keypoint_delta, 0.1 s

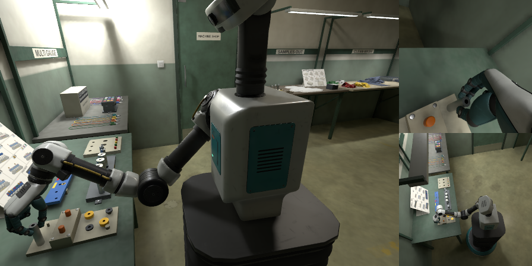R -487 476 441, 0 100 0, -57 0 -82, 13, tips 15 31 124, 24 58 125, 7 59 125, -10 40 66, -21 39 59. Base. Camera 555, 0 38 93, 100 0 0

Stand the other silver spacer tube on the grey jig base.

R500495500492499490507499511t501514497i499496499m499493498r500500497l501500497 B500500500
